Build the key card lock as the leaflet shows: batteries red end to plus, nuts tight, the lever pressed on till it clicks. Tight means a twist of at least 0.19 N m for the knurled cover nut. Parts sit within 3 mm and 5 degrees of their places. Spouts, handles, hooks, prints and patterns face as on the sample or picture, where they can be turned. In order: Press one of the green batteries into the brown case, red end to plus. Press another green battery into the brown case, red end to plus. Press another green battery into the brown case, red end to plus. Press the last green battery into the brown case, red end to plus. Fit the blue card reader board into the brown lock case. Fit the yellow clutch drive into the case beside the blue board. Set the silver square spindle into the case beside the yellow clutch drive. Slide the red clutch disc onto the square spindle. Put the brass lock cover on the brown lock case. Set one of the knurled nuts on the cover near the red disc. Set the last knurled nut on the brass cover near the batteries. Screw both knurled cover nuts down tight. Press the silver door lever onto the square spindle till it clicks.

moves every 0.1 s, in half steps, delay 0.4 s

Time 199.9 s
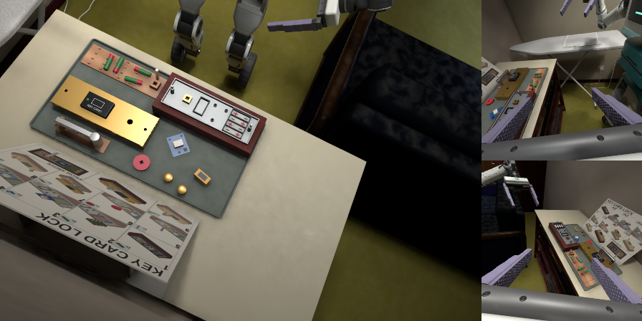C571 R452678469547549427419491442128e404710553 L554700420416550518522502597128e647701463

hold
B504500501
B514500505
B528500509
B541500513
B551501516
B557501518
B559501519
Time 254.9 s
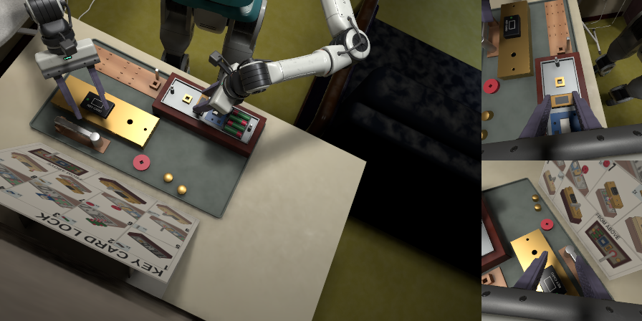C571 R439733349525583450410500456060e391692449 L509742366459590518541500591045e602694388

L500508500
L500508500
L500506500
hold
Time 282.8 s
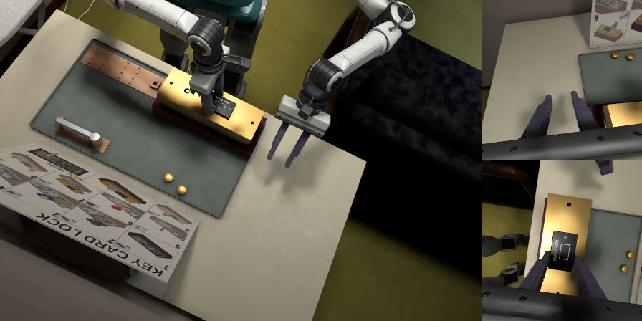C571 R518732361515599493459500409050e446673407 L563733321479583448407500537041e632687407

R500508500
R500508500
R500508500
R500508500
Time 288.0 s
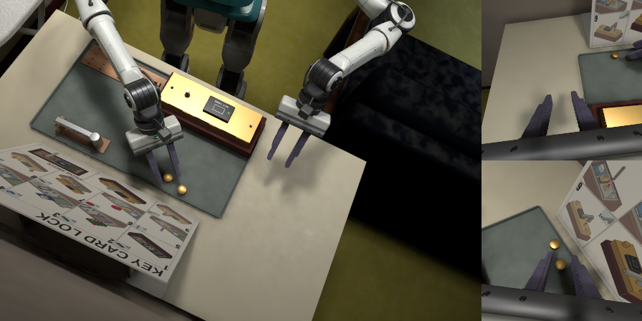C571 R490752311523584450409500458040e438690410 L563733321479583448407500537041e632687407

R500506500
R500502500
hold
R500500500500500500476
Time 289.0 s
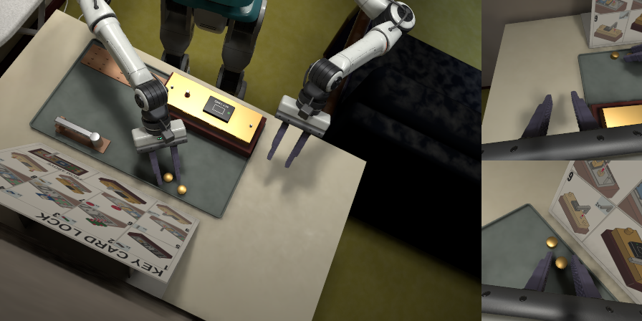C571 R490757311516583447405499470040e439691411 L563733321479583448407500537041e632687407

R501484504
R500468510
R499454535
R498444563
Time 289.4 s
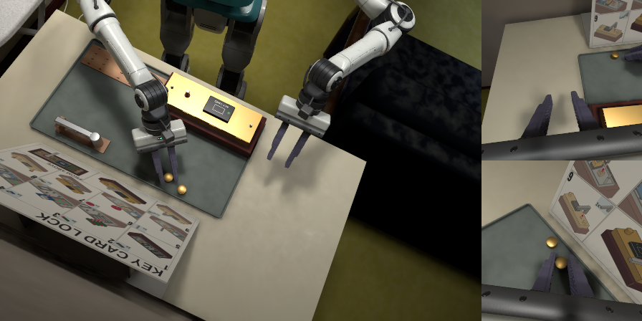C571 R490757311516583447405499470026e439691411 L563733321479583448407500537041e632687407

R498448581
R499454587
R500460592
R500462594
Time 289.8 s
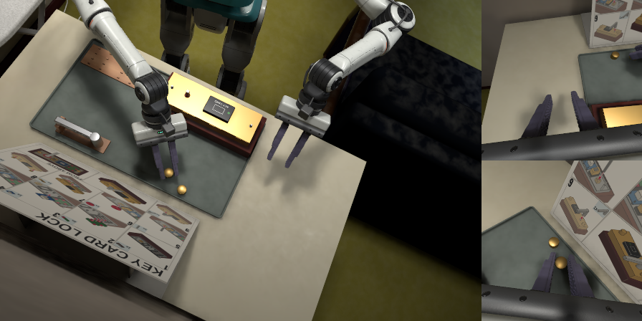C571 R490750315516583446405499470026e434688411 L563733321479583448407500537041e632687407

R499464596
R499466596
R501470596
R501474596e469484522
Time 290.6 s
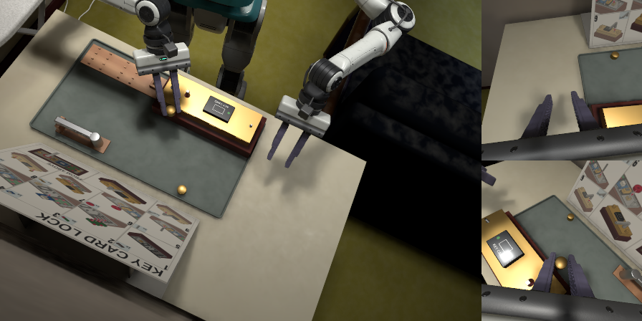C571 R489732355516583446405499470026e410680423 L563733321479583448407500537041e632687407

R502518511
hold
hold
hold
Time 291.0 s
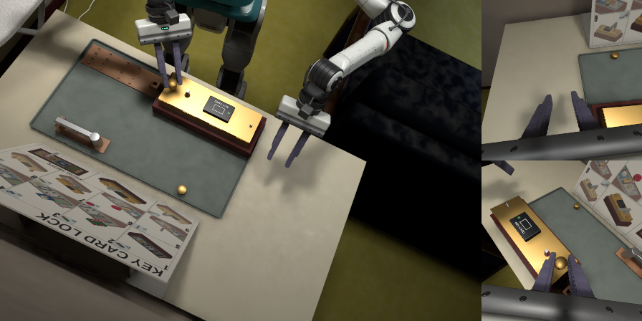C571 R489731373516583446405499470026e405679427 L563733321479583448407500537041e632687407

hold
R498502498
R496504497500500498500
R496508497
R498508500
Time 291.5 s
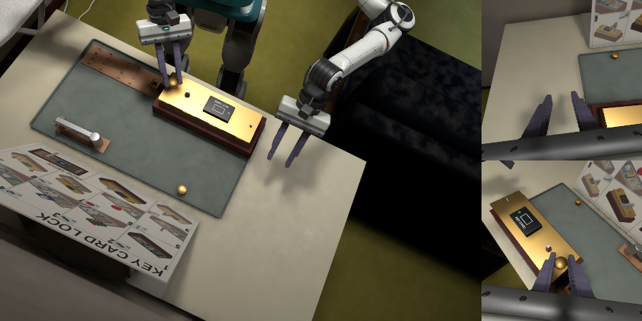C571 R489733374516583447405499470026e405680427 L563733321479583448407500537041e632687407

R500508500
R500510500
R500510500
R500510500
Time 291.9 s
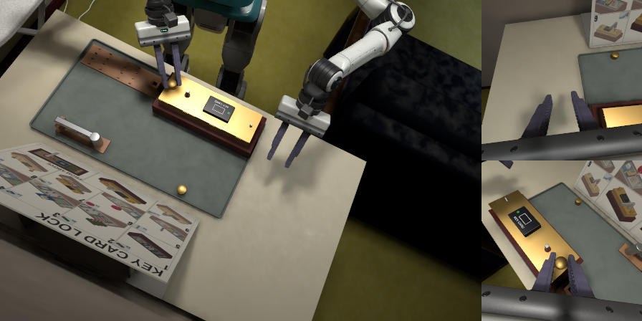C571 R489734373517583447405500470026e405681428 L563733321479583448407500537041e632687407

R498510502
R500500500
hold
hold
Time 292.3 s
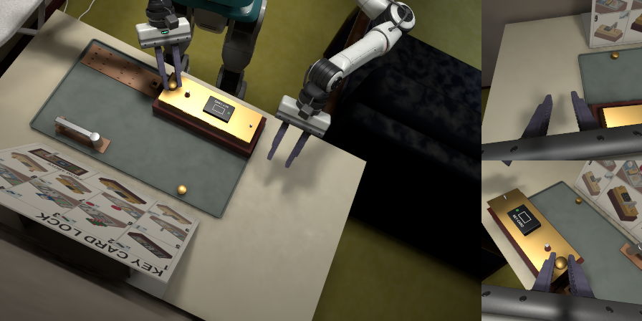C571 R489736373517583447405500469026e405682427 L563733321479583448407500537041e632687407

hold
hold
hold
R497502504502500500500
R496504507
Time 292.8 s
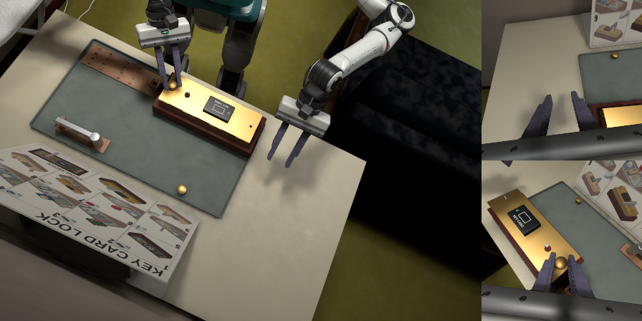C571 R489736373517583447405500470026e405682427 L563733321479583448407500537041e632687407

hold
hold
R498504500
R501504494
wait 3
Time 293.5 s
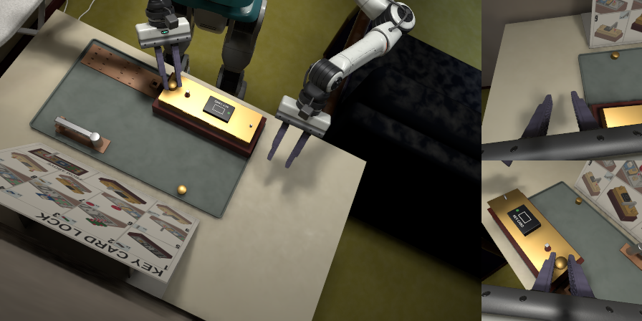C571 R489736373517583447405500469026e405682428 L563733321479583448407500537041e632687407

hold
R502504498
R504504503
R505504503
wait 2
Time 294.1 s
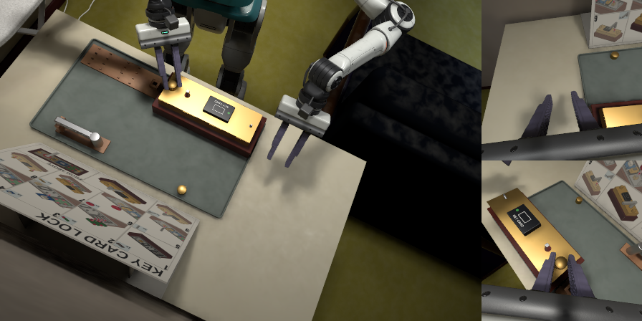C571 R489736373517583447405500469026e405682427 L563733322479582448407500537041e632687407

R498504500
R492504498
hold
hold
R492504498
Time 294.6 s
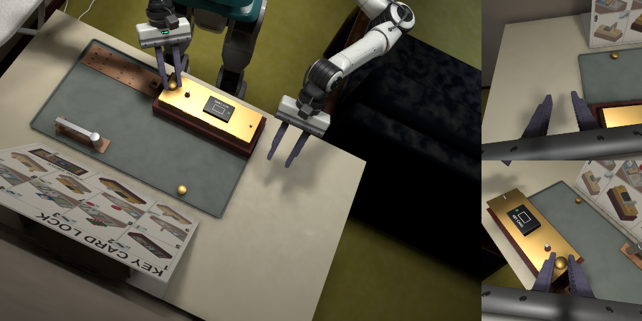C571 R489736373516583447405500470026e405682427 L563733321479583448407500537041e632687407

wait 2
R492500498
R492496498
R494496499
R496496499
R496498499
R496502499
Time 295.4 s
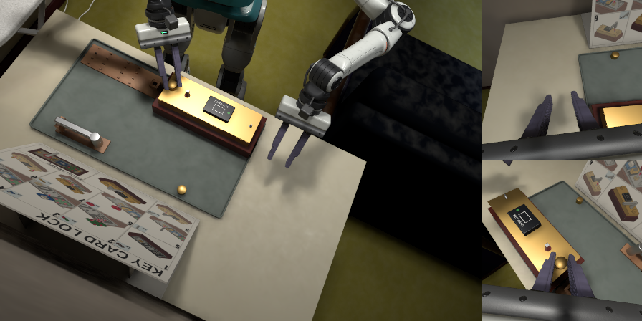C571 R489736373517583447405500469026e405682428 L563733321479583448407500537041e632687407

R498506500
R498508500
R498512500
R498516500
R500500500500500500500
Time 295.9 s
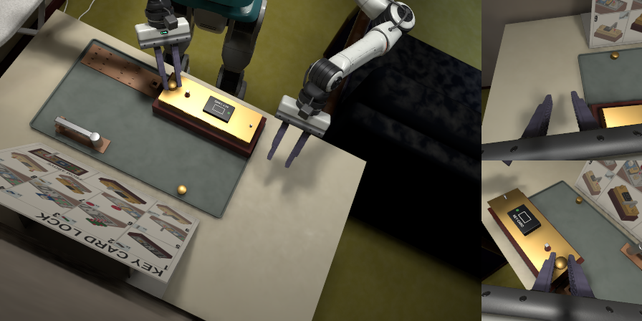C571 R489736373517583447405500469026e405682428 L563733321479582448407500537041e632687407

R498500500
hold
hold
hold
hold
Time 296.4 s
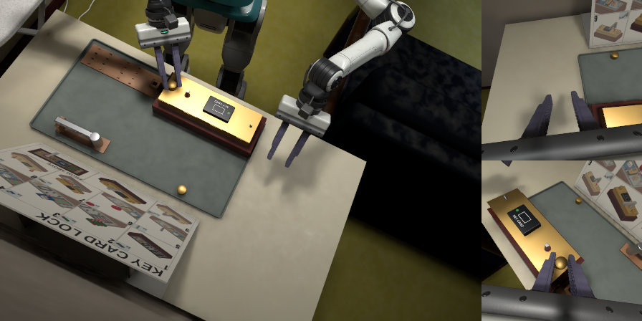C571 R489736373517583447405500469026e405682428 L563733321479582448407500537041e632687407

hold
R498498500
R498496500
hold
R498498502
R496502501
R496506501
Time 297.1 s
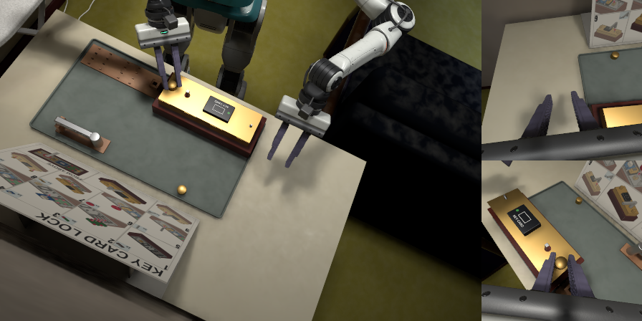C571 R489736373517583447405500469026e405682428 L563733321479583448407500537041e632687407

R496508501502500502500
R498510502
R496512501
R496516501
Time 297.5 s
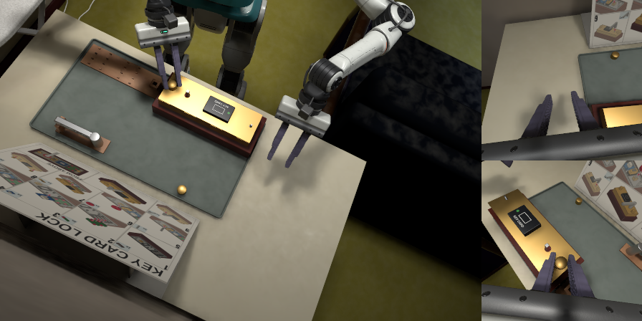C571 R489735373518583447405500469026e404682428 L563733321479583448407500537041e632687407

hold
R498500500
hold
R498500500500500500500
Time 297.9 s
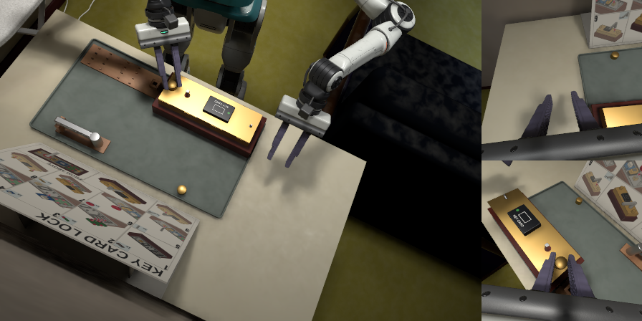C571 R489736373517583447405500469026e405682428 L563733321479582448407500537041e632687407

hold
hold
hold
R496500501
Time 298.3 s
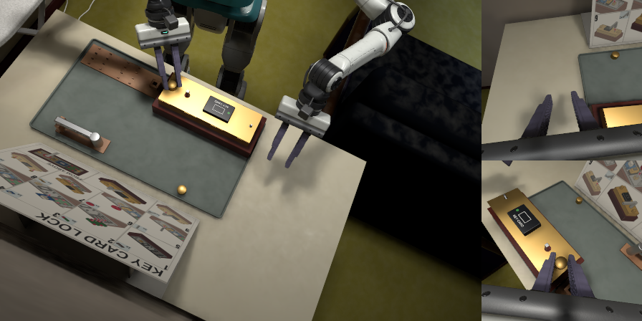C571 R489736373517583447405500469026e405682428 L563733321479583448407500537041e632687407

R496498501
R498496500
R498496498502502502500
R498500498
R500504498
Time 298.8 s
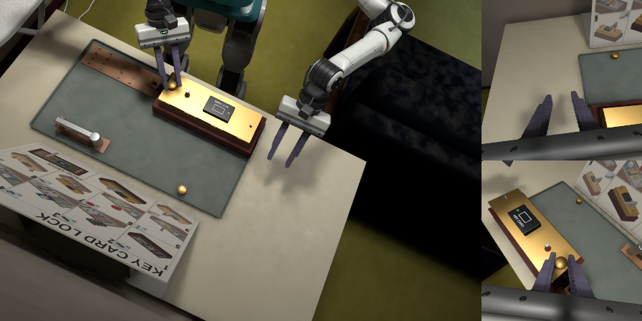C571 R489736373518583447405500469026e404682428 L563733321479583448407500537041e632687407

R498508498
R498508498
R498512498
R498514498
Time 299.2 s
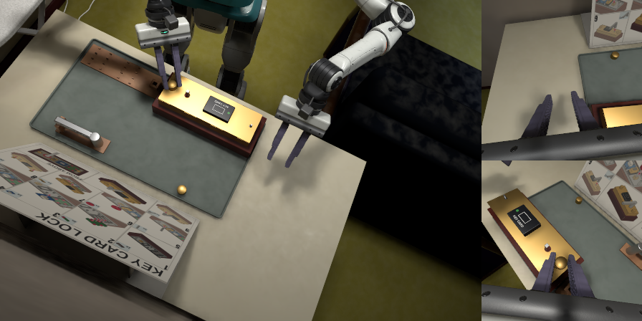C571 R489735373517584448405500469026e405682427 L563733321479583448407500537041e632687407

R500500498
hold
hold
hold
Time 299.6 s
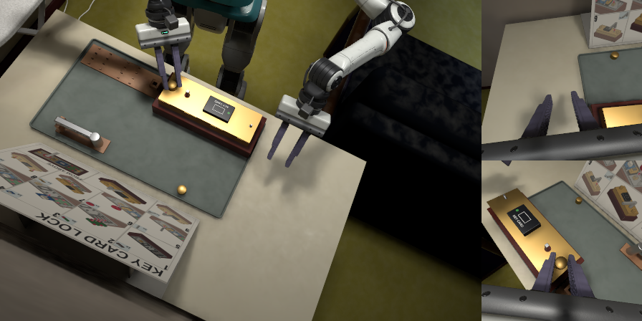C571 R489736373517583447405500469026e405683427 L563732322479582448407500537041e632687407

hold
hold
R498500498
R498498498
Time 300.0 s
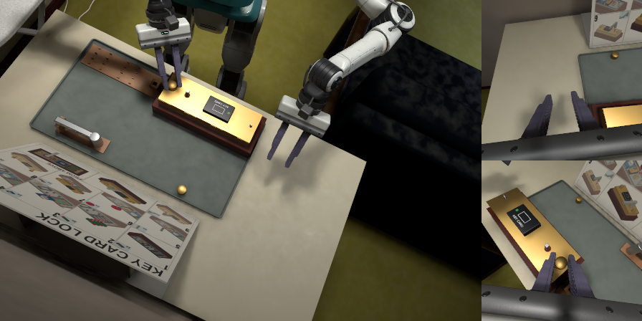C571 R489736373516584448405500470026e405682427 L563733321479583448407500537041e632687407

R498496500
R496496499
R496500499
R496504499
R496508499
R496508499
R496510499
